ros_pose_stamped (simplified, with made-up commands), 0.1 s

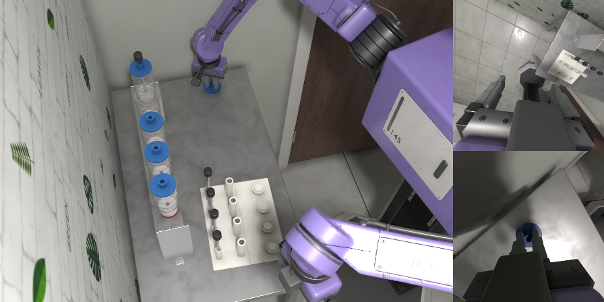R 300 -636 778, -9 -10 -99, -76 65 0, 17. L 494 143 1184, 0 0 -100, 0 -100 0, 94. Base. Camera 719 317 2020, -24 -48 -85, -90 44 0
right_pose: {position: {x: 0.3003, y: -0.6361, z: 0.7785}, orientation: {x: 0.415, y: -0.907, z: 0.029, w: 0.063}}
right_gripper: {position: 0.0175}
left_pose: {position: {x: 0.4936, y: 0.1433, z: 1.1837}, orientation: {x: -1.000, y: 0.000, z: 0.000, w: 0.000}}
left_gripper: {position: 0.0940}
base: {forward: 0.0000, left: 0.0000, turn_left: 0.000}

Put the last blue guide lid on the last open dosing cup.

right_pose: {position: {x: 0.3006, y: -0.6358, z: 0.7828}, orientation: {x: 0.417, y: -0.906, z: 0.029, w: 0.063}}
right_gripper: {position: 0.0130}
base: {forward: 0.0002, left: 0.0000, turn_left: 0.000}
